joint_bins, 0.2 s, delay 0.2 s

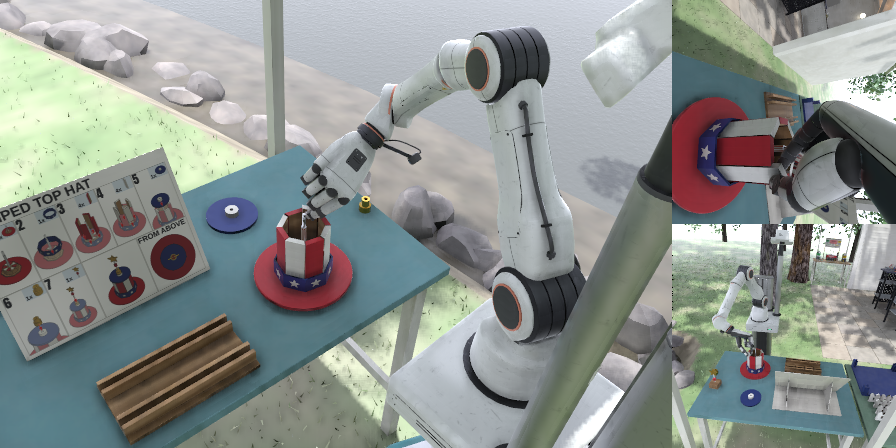R joints 21 32 103 26 89 149, 604 -1 965, 49 36 -79, -54 84 5, 0, tips 22 54 175, 23 82 177, 10 64 89, -15 61 79, -31 60 72. Torso joints 573. Base. Camera -168 661 1857, 53 -51 -68, -66 -75 4

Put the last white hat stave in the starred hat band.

128 130 128 129 126 127 0 128 128 128 128 128 128 128 128 128 128 128 128 128 128 128 128 128 128 128
